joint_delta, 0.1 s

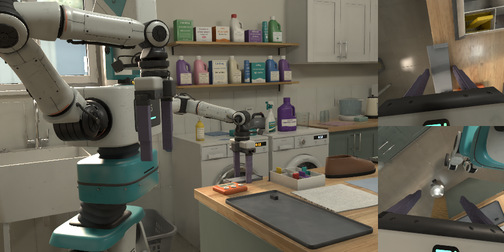R joints 2 130 30 130 -40 85 -132, 269 -258 1132, 0 0 -100, 0 100 0, 128. L joints 93 89 -105 105 -93 79 57, 364 490 872, 0 0 -100, 66 -76 0, 76. Torso joints 371. Base. Camera 568 -1042 1279, -27 96 -11, 96 27 -4

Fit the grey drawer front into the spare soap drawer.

L505502508503502513500500 B500500500
